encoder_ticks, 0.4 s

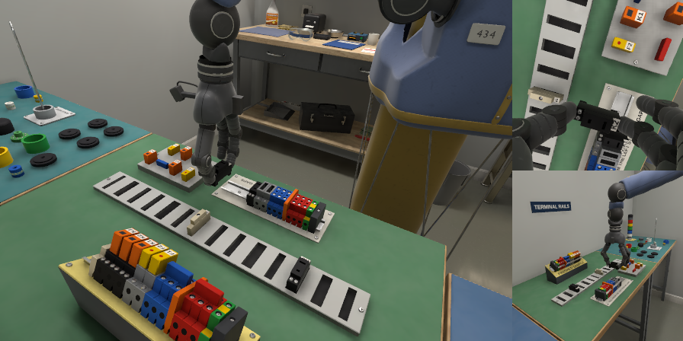R joints -12 111 0 123 -68 9 -48, 520 -596 95, 1 -1 -100, -100 9 -1, 61, tips 0 -37 177, 15 58 178, -15 35 178. Torso joints 630. Camera 983 -429 418, -81 -15 -56, -21 98 5
1906,3309,2054,3444,1271,2152,1506,61,0,-37,177,15,58,178,-15,35,178,630

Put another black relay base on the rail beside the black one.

1857,3293,2076,3517,1288,2098,1573,46,0,-26,174,15,58,178,-15,17,174,629
